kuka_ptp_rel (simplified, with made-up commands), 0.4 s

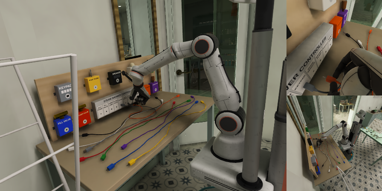R joints -7 13 101 -48 58 107, 701 0 48, 42 26 -87, 8 -96 -25, 2, tips 24 49 154, 26 81 157, 9 65 88, -14 62 79, -31 60 72. Torso joints 326. Base. Camera -161 821 485, 65 -70 -30, -75 -65 -10

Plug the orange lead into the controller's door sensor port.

PTP_REL {A1 -0.18, A2 0.76, A3 -0.95, A4 -0.30, A5 0.54, A6 0.73}
GRIP(0.0)
